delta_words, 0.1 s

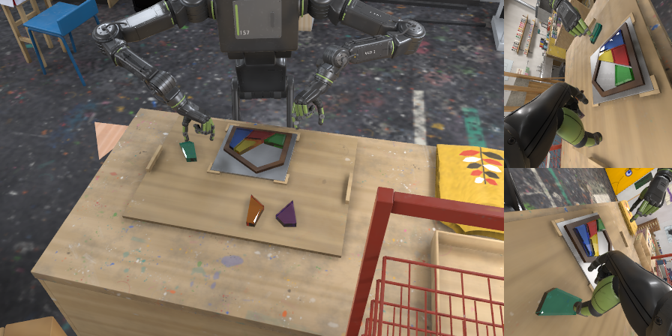R -223 1031 1175, -5 96 -27, 100 7 6, 46, tips 15 5 124, 15 88 125, 6 44 74, -10 40 66, -22 39 59. L 140 967 1152, 10 90 -43, 97 0 24, 42, tips 15 -8 125, 15 -86 125, 6 -44 74, -10 -40 66, -21 -39 59. Base. Camera 1111, -3 71 70, 100 4 0

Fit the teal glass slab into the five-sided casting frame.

R left 22 down 5 near 2 tipnear 5 ccw 7 tipright 3 close 1t500500500i500500500m500500500r500499500l500500500 L right 0 open 1t500500500i500500500m500500499r500500500l500500499 B500500500
